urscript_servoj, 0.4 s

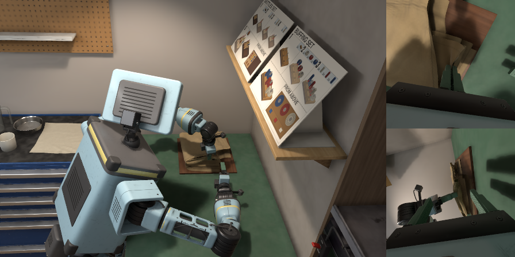R joints 101 42 -96 101 -115 -11 98, 579 -20 93, 45 89 -7, -3 -6 -100, 90. L joints 125 23 -99 86 84 -87 48, 588 130 80, 15 14 -98, -23 -96 -17, 3. Torso joints 376. Base. Camera -190 -1099 1241, 40 73 -56, 89 -45 4
servoj([1.7595, 0.7289, -1.6811, 1.7541, -2.0099, -0.1993, 1.7028]) # right
rq_move(47) # right
servoj([2.1798, 0.4056, -1.7235, 1.4938, 1.4713, -1.5207, 0.8417]) # left
rq_move(249) # left
set_torso([0.376])
set_base([0.000, 0.000, 0.0000])

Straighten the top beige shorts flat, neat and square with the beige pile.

servoj([1.7637, 0.7296, -1.6868, 1.7525, -2.0119, -0.2027, 1.7072]) # right
servoj([2.1861, 0.2981, -1.7921, 1.4609, 1.3945, -1.5992, 0.9215]) # left
rq_move(255) # left
set_base([0.000, 0.000, 0.0001])
